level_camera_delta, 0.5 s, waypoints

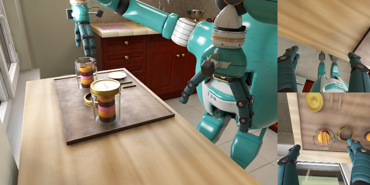R -205 185 751, 0 100 1, 53 1 -85, 125, tips 0 -72 146, 12 70 148, -12 70 147. L 171 233 386, 0 100 0, -71 0 71, 126, tips 0 75 145, 12 -74 147, -12 -74 147. Base. Camera 363, 1 45 89, 100 -2 0

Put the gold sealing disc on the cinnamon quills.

R494501511499500500501t500496499i500504499m500503499 L500500500 B500500500
